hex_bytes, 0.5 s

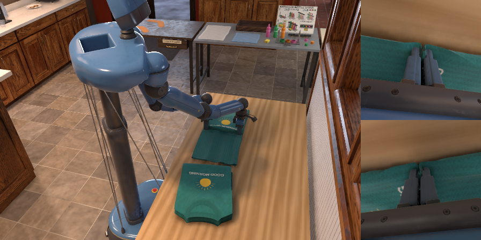R 334 1216 1531, 0 100 0, -31 0 -95, 8. L 122 1216 1598, 0 100 0, 30 0 95, 9. Base. Camera 2034, -3 58 81, 100 4 0

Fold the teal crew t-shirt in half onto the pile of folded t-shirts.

8037FC6DF800800800ED47FD80C6D1800800800EC3800800800
